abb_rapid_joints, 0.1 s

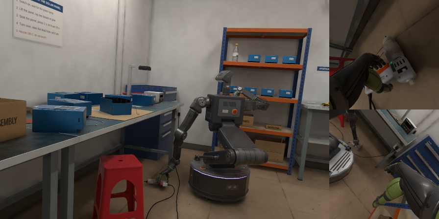R joints 84 64 -59 101 117 -87 -38, 418 -248 717, -1 0 -100, 17 99 0, 96, tips 15 -12 123, 21 106 124, 4 106 125, -13 107 122, -28 104 102. L joints -7 32 -45 47 -3 -54 125, 95 476 47, -30 4 -95, -13 -99 0, 64, tips 15 -7 124, 21 -87 126, 4 -86 125, -12 -87 122, -27 -87 109. Torso joints 30. Base. Camera -1939 967 965, 97 -22 -12, -21 -98 7
T_ROB_R: MoveAbsJ [84.2,63.9,-58.9,101.2,117.3,-87.5,-37.8], vmax, fine, tool0;
T_ROB_R: g_MoveTo 96.0;
T_ROB_R: Set_thumb [14.9,-12.1,123.1];
T_ROB_R: Set_index [21.1,105.7,124.2];
T_ROB_R: Set_middle [4.0,106.3,125.3];
T_ROB_R: Set_ring [-12.5,106.7,121.6];
T_ROB_R: Set_little [-28.1,104.4,102.2];
T_ROB_L: MoveAbsJ [-7.3,31.7,-45.1,46.7,-3.2,-54.3,125.4], vmax, fine, tool0;
T_ROB_L: g_MoveTo 64.2;
T_ROB_L: Set_thumb [15.1,-7.5,124.3];
T_ROB_L: Set_index [21.1,-87.3,125.6];
T_ROB_L: Set_middle [4.1,-86.1,125.3];
T_ROB_L: Set_ring [-12.4,-86.7,121.7];
T_ROB_L: Set_little [-27.2,-87.4,109.1];
Set_torso [30.0];
Set_base [0.0,0.0,0.0];

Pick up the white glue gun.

T_ROB_R: Set_thumb [14.9,-12.0,123.1];
T_ROB_L: g_MoveTo 55.7;
T_ROB_L: Set_thumb [15.1,-12.5,124.3];
T_ROB_L: Set_index [21.1,-83.3,125.6];
T_ROB_L: Set_middle [4.1,-81.1,125.3];
T_ROB_L: Set_ring [-12.4,-81.7,121.7];
T_ROB_L: Set_little [-27.2,-82.4,109.1];
Set_base [-0.1,-0.2,0.0];
